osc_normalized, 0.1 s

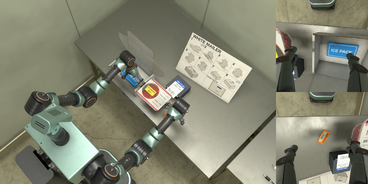R 611 -170 947, 3 17 -99, 1 99 17, 126, tips 0 -75 145, 12 74 146, -12 74 146. L 611 161 947, 4 -17 -99, -1 99 -17, 126, tips 0 76 145, 12 -74 147, -12 -74 147. Base. Camera 89 -495 2672, 25 31 -92, 72 -70 -4

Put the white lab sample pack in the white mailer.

[0.002, 0.001, -0.001, 0.000, 0.000, 0.000, -1.00, 0.000, 0.000, 0.000, 0.000, 0.000, 0.000, 0.000, 0.000, 0.000, 0.002, 0.001, -0.001, 0.000, 0.000, 0.000, -1.00, 0.000, 0.000, 0.000, 0.000, 0.000, 0.000, 0.000, 0.000, 0.000, -0.002, 0.022, 0.000]
